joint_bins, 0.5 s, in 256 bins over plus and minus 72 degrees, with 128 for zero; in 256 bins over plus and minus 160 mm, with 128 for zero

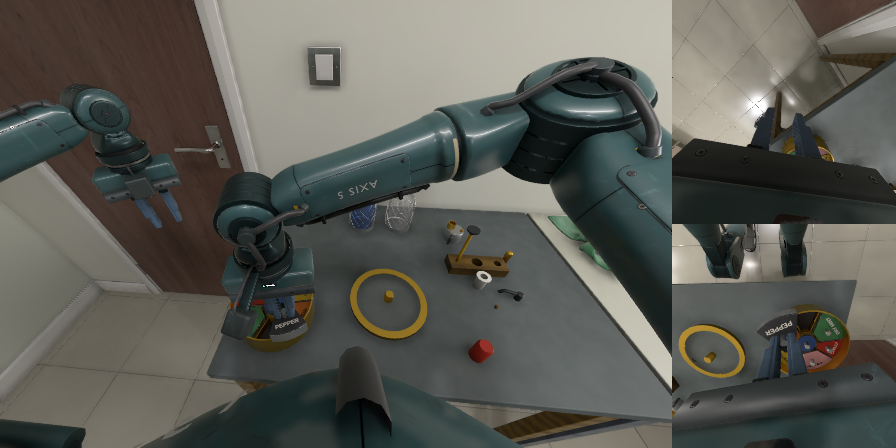R joints 106 -6 -101 102 -76 75 92, 296 106 845, 1 -1 -100, -20 98 -1, 10. L joints 89 68 -80 98 91 -99 65, 451 383 890, 0 0 -100, 59 -81 0, 26. Torso joints 272. Base. Camera 113 7 1206, 74 6 -67, 8 -100 0

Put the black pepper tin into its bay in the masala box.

125 114 125 108 130 126 150 0 128 128 128 128 128 128 128 61 128 128 128 128
